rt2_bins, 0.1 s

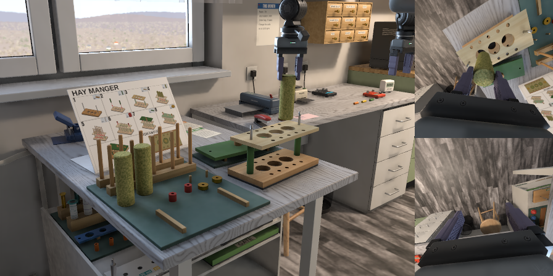R 254 -299 1043, 0 0 -100, 0 100 0, 94. L 313 268 1065, 0 0 -100, 55 84 0, 47. Base. Camera -559 1207 1253, 78 -55 -30, -58 -82 0

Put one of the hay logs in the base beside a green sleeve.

0 128 128 128 128 128 128 0 127 127 123 128 128 128 158 128 128 128
